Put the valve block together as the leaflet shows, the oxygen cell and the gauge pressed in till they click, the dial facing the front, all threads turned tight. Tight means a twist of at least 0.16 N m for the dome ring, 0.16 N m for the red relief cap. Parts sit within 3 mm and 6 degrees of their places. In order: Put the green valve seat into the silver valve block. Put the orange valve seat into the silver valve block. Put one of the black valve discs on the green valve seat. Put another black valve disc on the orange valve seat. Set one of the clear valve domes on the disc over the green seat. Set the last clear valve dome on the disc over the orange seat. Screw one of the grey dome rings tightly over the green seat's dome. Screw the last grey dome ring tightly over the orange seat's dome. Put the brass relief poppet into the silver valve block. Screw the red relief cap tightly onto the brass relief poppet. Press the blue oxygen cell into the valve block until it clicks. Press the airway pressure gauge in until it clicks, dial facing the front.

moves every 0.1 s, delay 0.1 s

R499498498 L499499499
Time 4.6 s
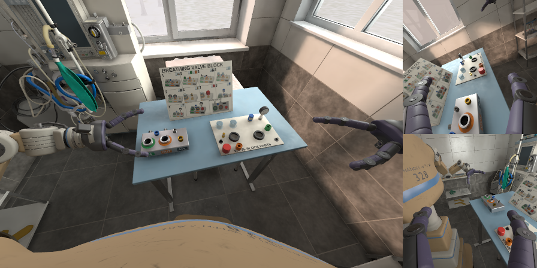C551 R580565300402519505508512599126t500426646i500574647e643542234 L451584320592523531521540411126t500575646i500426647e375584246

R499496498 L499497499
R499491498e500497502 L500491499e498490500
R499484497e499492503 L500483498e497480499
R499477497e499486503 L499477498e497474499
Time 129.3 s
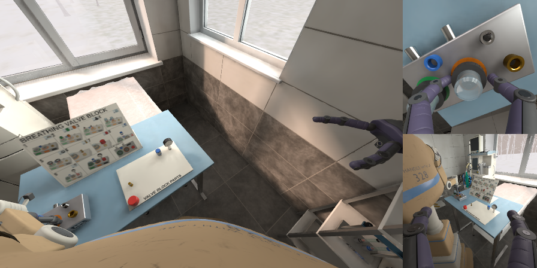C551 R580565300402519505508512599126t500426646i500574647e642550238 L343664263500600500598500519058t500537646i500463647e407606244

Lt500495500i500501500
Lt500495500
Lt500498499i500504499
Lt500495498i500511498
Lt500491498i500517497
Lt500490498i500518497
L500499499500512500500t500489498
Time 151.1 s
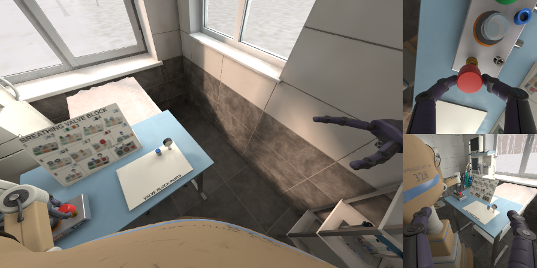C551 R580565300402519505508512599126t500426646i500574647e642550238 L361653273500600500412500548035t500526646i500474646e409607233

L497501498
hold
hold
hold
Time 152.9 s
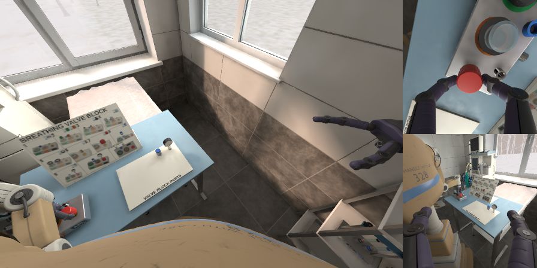C551 R580565300402519505508512599126t500426646i500574647e642550238 L360660273500600499410500543035t500526646i500474646e412608237

hold
hold
hold
L499500499500524500500
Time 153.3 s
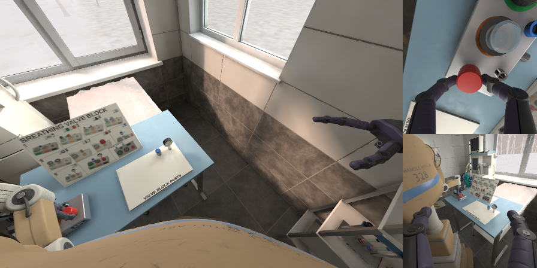C551 R580565300402519505507512599126t500426646i500574647e642550238 L360660273500600500410500543035t500525646i500474646e412608237

L499500499500547499500
L499501500500557499500
L499501499501559500500
L499500499501558500500
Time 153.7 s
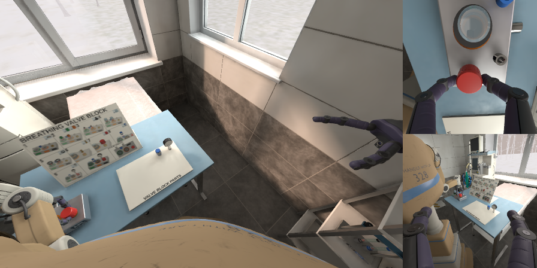C551 R580565300402519505507512599126t500426646i500574647e642550238 L360660273500600500463500593035t500525646i500474646e415609238

L499500499500558500500
L499501499500558500500
L499501499500557500500
L499500499500558500500
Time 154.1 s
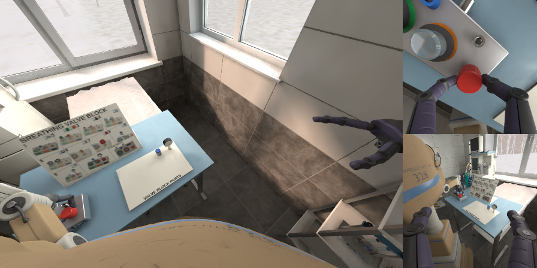C551 R580565300402519505507512599126t500426646i500574647e642550238 L360660273500600500545500589035t500525646i500474646e418609240

L499500499500558500500
L499501499501557500500
L498500499501557499500
L498500499500558500500
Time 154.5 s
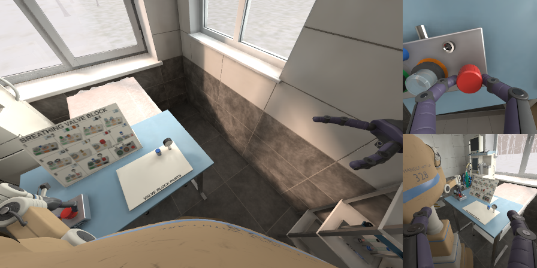C551 R580565300402519505507512599126t500426646i500574647e642550238 L360660273500600500597500525035t500525646i500474646e421610244

L498500500500557500500
L498500499500558500500
L498500499500557500500e500498512
L498500500500558500500
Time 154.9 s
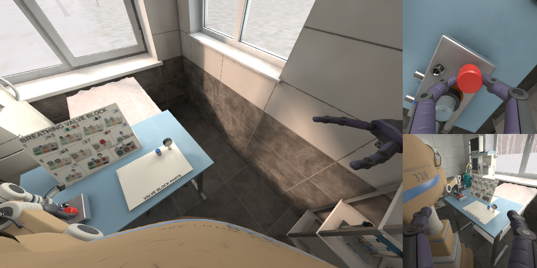C551 R580565300402519505508512599126t500426646i500574647e642550238 L360661272500600500583500444035t500526646i500474646e421609247

L498500500500557500500
L498500500500557500500
L498500500500557500500
L498500500500558499500
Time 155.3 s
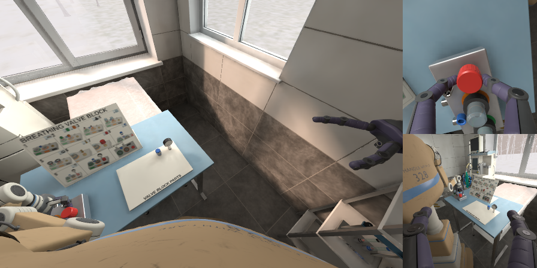C551 R580565300402519505508512599126t500426646i500574647e642550238 L360661273499600500513500401035t500526646i500474646e421609251

L498500500500557499500
L498500500500558500500
L499500500500558500500
L499500500500558500500
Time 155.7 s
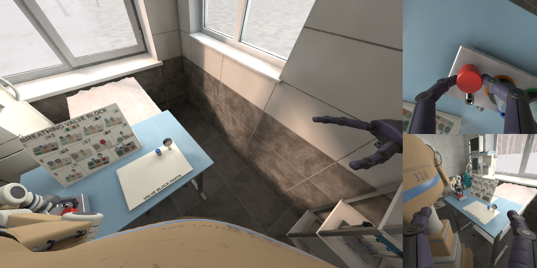C551 R580565300402519505508512599126t500426646i500574647e642550238 L360661273499600500435499424035t500526646i500474646e419608255

L499500500500557499500
L499500500500558499500e496498506
L499500500500557500500e498500502
L499500500500558500500e499500500
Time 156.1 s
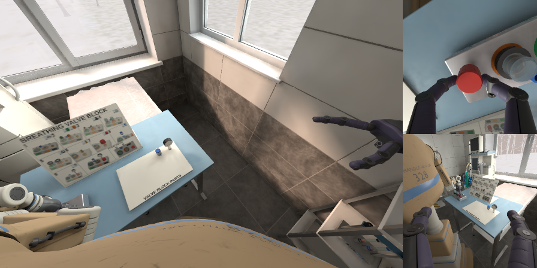C551 R580565300402519505508512599126t500426646i500574647e642550238 L360661273500600500400500499035t500526646i500474646e417607258

L499500500500554500500
L499500500500534499500e499499501
hold
hold
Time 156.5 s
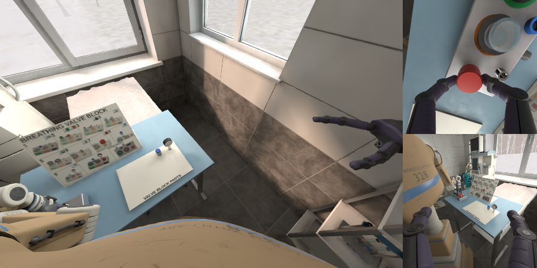C551 R580565300402519505508512599126t500426646i500574647e642550238 L360661273500600500412500548035t500525646i500474646e417606258

hold
Lt500491497i500514496
Lt500499500i500501500
L499500499500498500500t500502500i500498500
L499500499500494500500t500504500i500497500
L499500499500475500500t500507500i500495500
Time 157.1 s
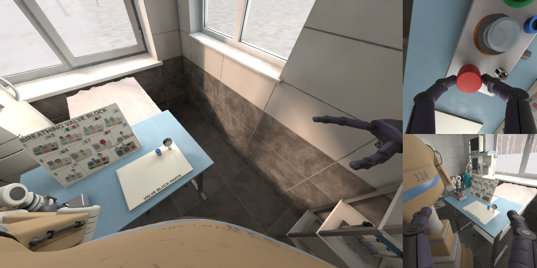C551 R580565300402519505508512599126t500426646i500574647e642550238 L360661273500600500411500545040t500528646i500471646e417607258

L499499499500454500500i500495500
L500499498500444500500i500497500
L500499499501443500500
L499499499500442500500
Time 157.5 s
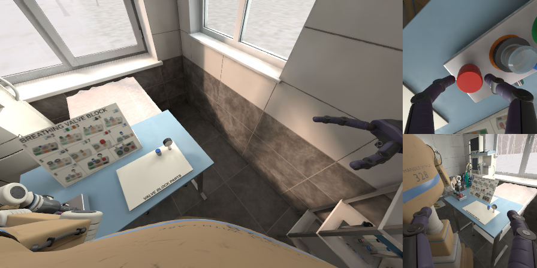C551 R580565300402519505507512599126t500426646i500574647e642550238 L360661273500600500403500474050t500533646i500467646e420608254

L499499499500442500500
L499499498500443500500
L499499499500442500500
L499500499500442500500
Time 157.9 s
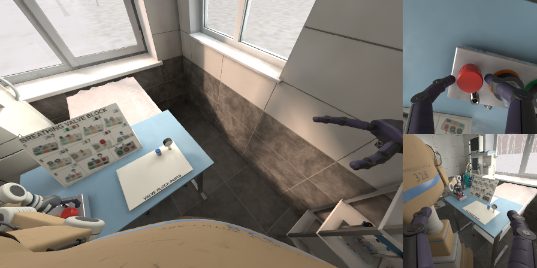C551 R580565300402519505507512599126t500426646i500574647e642550238 L360661273500600500456500410050t500533646i500467646e421609250

L500500499500442500500
L500499499500442500500
L499499499500444500500
L499499499500443500500
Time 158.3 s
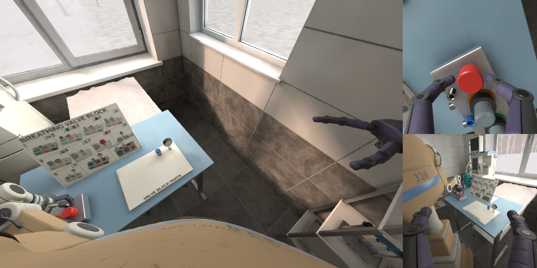C551 R580565300402519505507512599126t500426646i500574647e642550238 L360661273500600500538500408050t500533646i500467646e421609246

L499500499500443500500
L499499499500442500500
L499499499500443500500
L499499499500442500500
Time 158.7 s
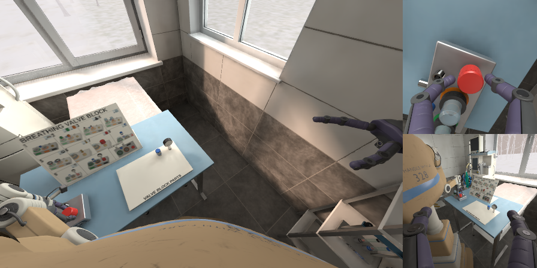C551 R580565300402519505507512599126t500426646i500574647e642550238 L360661273500600500594500466050t500533646i500467646e420610242

L499500499500442500500
L500500499500442500500
L500499499500443500500
L499499499500442500500
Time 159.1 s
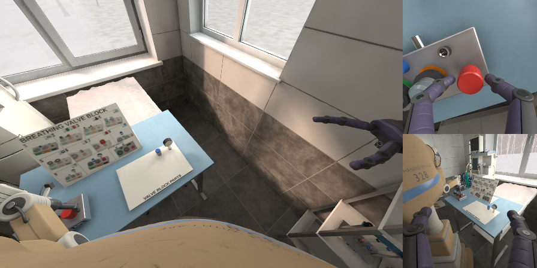C551 R580565300402519505507512599126t500426646i500574647e642550238 L360661273500600500587500549050t500533646i500467646e418609240

L499499499500443500500
L499499499500443500500
L499499499500442500500
L500500499500443500500
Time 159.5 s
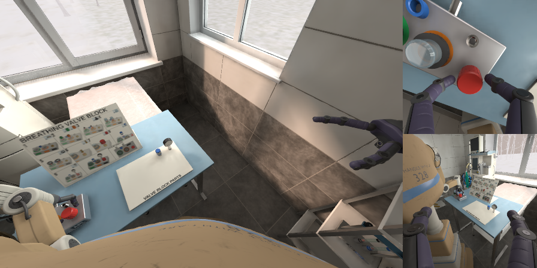C551 R580565300402519505507512599126t500426646i500574647e642550238 L360661273500600500522500598050t500533646i500467646e414609238

L500499499500442500500e492498498
L500499499500442499500
L499499499500444499500
L499500499500443500500
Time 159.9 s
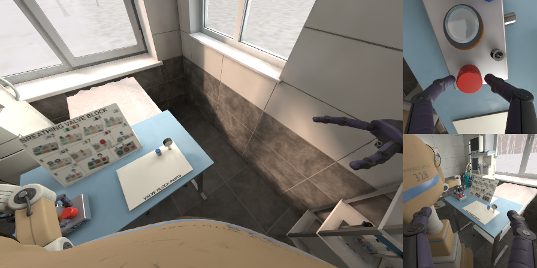C551 R580565300402519505507512599126t500426646i500574647e642550238 L360661273500600500442500581050t500533646i500467646e410608237

L499499499500446500500
L499499499500466500500
L499499499500486499500
hold
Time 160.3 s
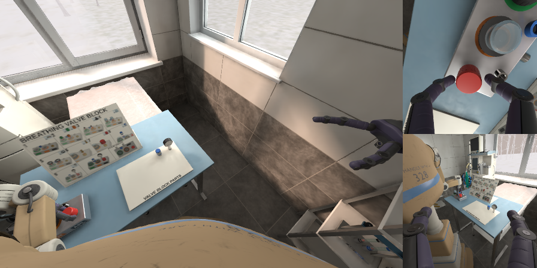C551 R580565300402519505508512599126t500426646i500574647e642550238 L360661273500600500409500541050t500533646i500467646e407607236

hold
Lt500496500i500505500
hold
Lt500496500i500505500
Lt500496500i500505500
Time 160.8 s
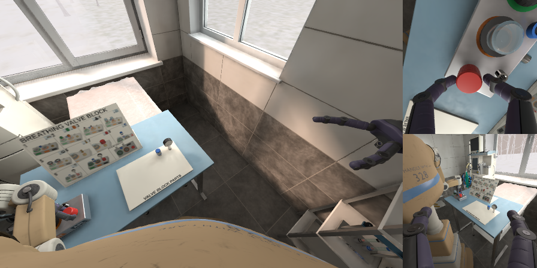C551 R580565300402519505507512599126t500426646i500574647e642550238 L360661273500600500409500541042t500530646i500471646e407607237

Lt500496500i500501500
Lt500496500i500499500
Lt500501500i500501500
Lt500494498i500512497
Lt500487496i500522493
Lt500482494i500529490
L499499499500504500500i500527490
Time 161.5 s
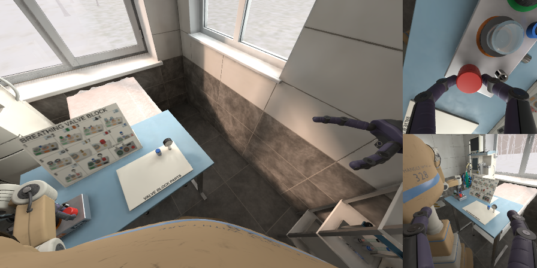C551 R580565300402519505508512599126t500426646i500574647e642550238 L360661273500600500409500542035t500526645i500474646e407607237

L499499499500524500500t500482494i500527490
L499499499500545500500
L499499499500554500500
L499499499500557501500
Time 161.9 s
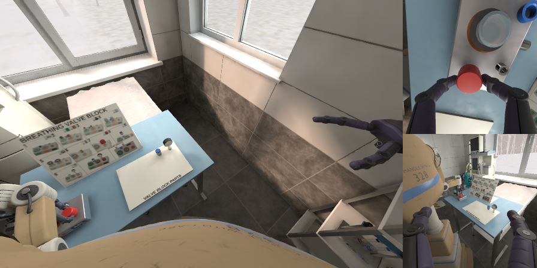C551 R580565300402519505507512599126t500426646i500574647e642550238 L360661273501600500435501576034t500525645i500474646e410607237

L499499499501559501500
L499499499501558500500
L499499499500557500500
L499499499500557500500
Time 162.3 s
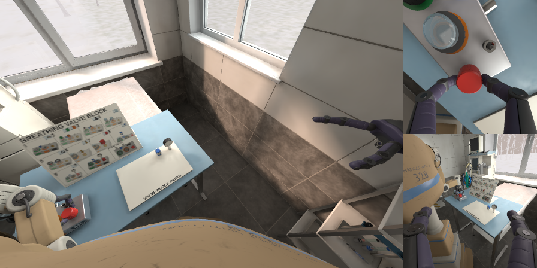C551 R580565300402519505507512599126t500426646i500574647e642550238 L360661273500600500514500599035t500525645i500474646e414609238

L498499499500558500500
L498499499501558500500
L498499499501557500500
L498499499500558500500
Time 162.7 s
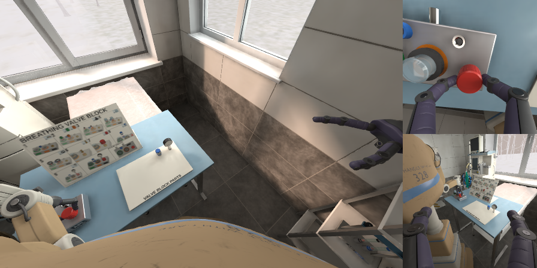C551 R580565300402519505507512599126t500426646i500574647e642550238 L360661272500600500583500555034t500525645i500474646e418609240

L498499500500557500500
L498499500500558500500
L499499500500557500500
L499499500501557500500
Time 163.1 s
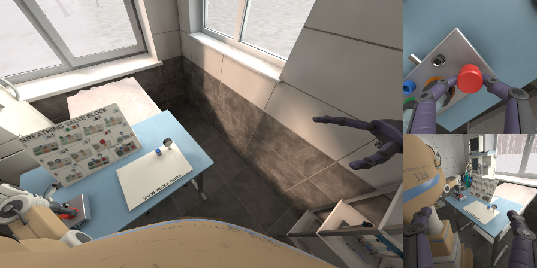C551 R580565300402519505508512599126t500426646i500574647e642550238 L360661273500600499597500475034t500526646i500475646e420610242

L498499500501558499500
L499499500500558500500
L499499500500557500500
L499499500500558500500
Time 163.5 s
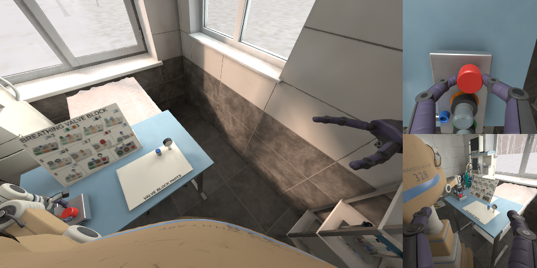C551 R580565300402519505508512599126t500426646i500574647e642550238 L360662272500600500545500411034t500526646i500475646e421610246

L499499500500558500500
L499499500500558500500
L499499500500557499500
L499499500500557499500
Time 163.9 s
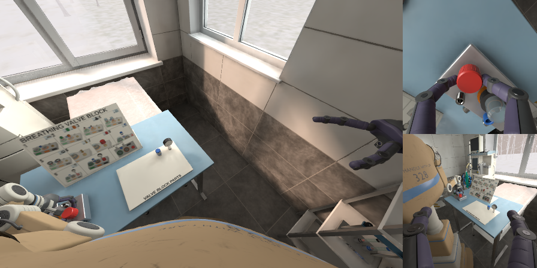C551 R580565300402519505508512599126t500426646i500574647e642550238 L360662273500600500463500407034t500526646i500475646e421609249

L499499500500557500500
L499499499500557500500
L499499499500557500500e494496514
L499499499500558499500
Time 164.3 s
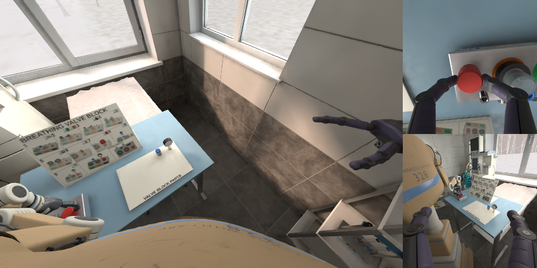C551 R580565300402519505508512599126t500426646i500574647e642550238 L360662273500600500406499466034t500525646i500474646e419608253

L499499499500558499500
L499499499500554500500
L499499499500533500500
L499499499500512500500
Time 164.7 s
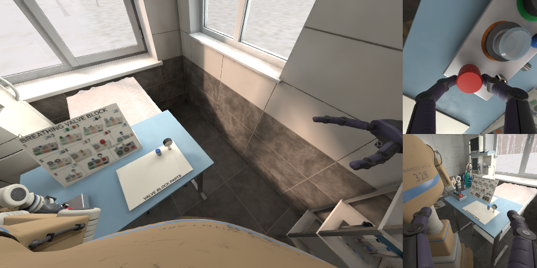C551 R580565300402519505508512599126t500426646i500574647e642550238 L360662272500600500409500542034t500525646i500474646e417607257

hold
hold
Lt500486496i500520494
L499499499500499499500t500495499i500507499
Lt500501500i500499500
